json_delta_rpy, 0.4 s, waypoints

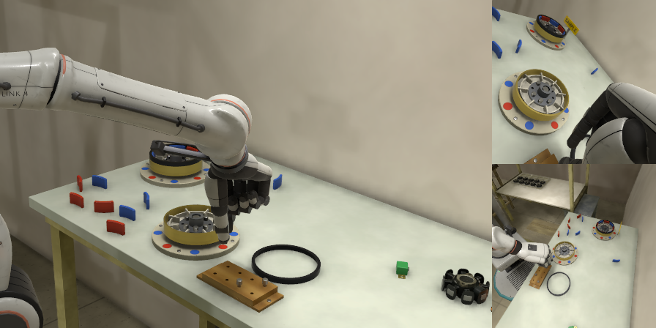R 492 129 950, 2 1 -100, 61 79 2, 5, tips 21 47 176, 22 86 178, 9 62 105, -14 57 94, -30 56 85. Base. Camera 12 -907 1544, 41 83 -37, 90 -43 4

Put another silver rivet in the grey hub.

{"arm": {"position": {"x": 3.9, "y": -75.5, "z": -28.8}, "rotation": {"roll": -0.9, "pitch": 1.0, "yaw": 13.0}, "thumb": {"thumb_x": 0.1, "thumb_y": 0.1, "thumb_z": 0.0}, "index": {"index_x": -0.3, "index_y": -0.5, "index_z": -0.1}, "middle": {"middle_x": -0.1, "middle_y": 0.1, "middle_z": -0.3}, "ring": {"ring_x": 0.0, "ring_y": 0.1, "ring_z": -0.2}, "little": {"little_x": -0.3, "little_y": 0.4, "little_z": -0.4}}, "base": {"forward": 0.1, "left": 0.0, "turn_left": 0.0}}
